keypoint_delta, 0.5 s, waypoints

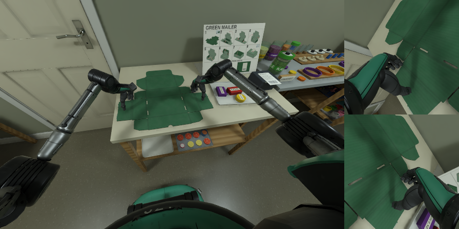R 162 456 500, 10 99 -8, -50 12 85, 70, tips 15 4 125, 20 90 125, 4 89 125, -12 90 122, -28 92 108. L -227 457 425, -8 99 -11, -14 -12 -98, 70, tips 15 -4 125, 20 -89 126, 4 -89 125, -12 -90 122, -28 -92 108. Base. Head -11 45. Camera 477, 2 79 61, 100 -3 0

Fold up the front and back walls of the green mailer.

R450503443502498495498500503t500500500i502500501r500500500l500500500 L456502447498498495501500503t500500500i500500500m500500500r500500500l500500500 B500500500
